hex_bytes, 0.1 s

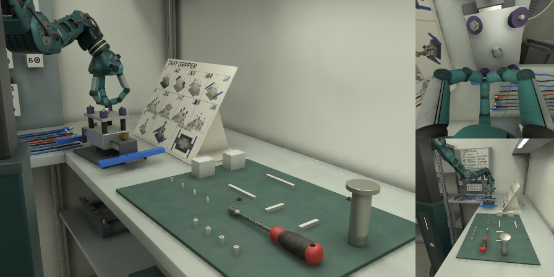R -299 216 1202, 0 100 0, -100 0 -3, 8, tips 0 -13 136, 11 6 136, -11 6 136. Base. Camera 361, 0 26 97, 100 0 0

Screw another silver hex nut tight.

800800800800800800E978007F580D800800800800800800800800800
